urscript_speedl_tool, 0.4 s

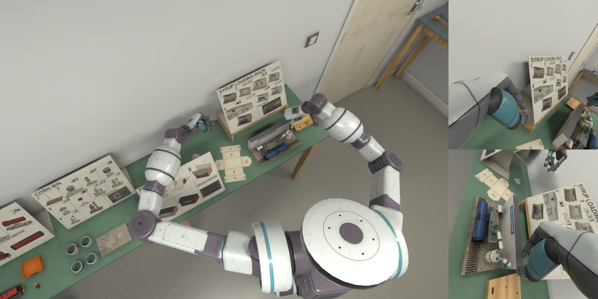R 350 1362 840, 19 94 28, -98 16 12, 6, tips 21 39 153, 23 77 155, 9 53 90. L -117 1271 749, 70 71 7, 10 0 -100, 0, tips 22 -44 153, 24 -72 155, 9 -55 93. Base. Camera 2392, -3 90 43, 100 4 0

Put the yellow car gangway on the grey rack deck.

speedl(in_tool([-0.007, 0.000, -0.004, 0.00, 0.00, 0.00]), a=5) # right
rq_move(242) # right
set_thumb([0.000, 0.000, 0.000]) # right
set_index([0.000, 0.000, 0.000]) # right
set_middle([0.000, 0.003, 0.004]) # right
speedl(in_tool([0.000, 0.000, 0.000, 0.00, 0.00, 0.00]), a=5) # left
rq_move(255) # left
set_thumb([0.000, 0.000, 0.000]) # left
set_index([0.000, 0.000, 0.000]) # left
set_middle([0.000, 0.000, 0.000]) # left
set_base([0.000, 0.000, 0.000])
